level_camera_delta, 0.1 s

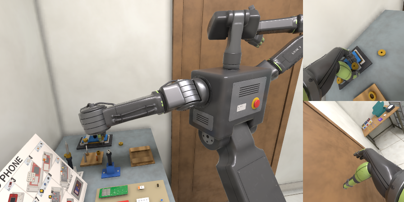R 549 -8 1073, 8 14 99, 97 20 -10, 96, tips 15 -12 123, 21 106 124, 4 106 125, -13 107 122, -28 104 102. L -302 517 914, -1 100 -1, -1 -1 -100, 32, tips 16 -23 124, 24 -70 125, 6 -70 125, -10 -41 61, -22 -40 55. Base. Camera 578, -1 32 95, 100 2 0

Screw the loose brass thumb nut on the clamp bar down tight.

R500500501500500500500 L500500500500469500501t500500500i500500501m500500500r500500502l501502503 B500500500
